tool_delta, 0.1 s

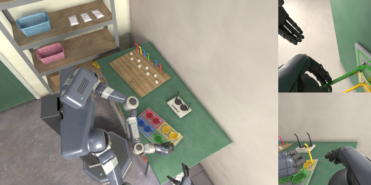R 226 1144 184, -30 59 75, 80 -27 53, 96, tips 15 -12 123, 21 106 124, 4 106 125, -13 107 122, -28 104 102. L 214 1172 359, 71 27 65, -68 1 73, 3, tips 15 -37 124, 23 -54 126, 7 -54 125, -10 -41 63, -22 -39 57. Base. Camera 1274, 0 83 55, 100 0 0

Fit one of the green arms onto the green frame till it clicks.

R500500500 L500500500501500500497t501492497i499504498m499503498r500500500l501500499 B500500500
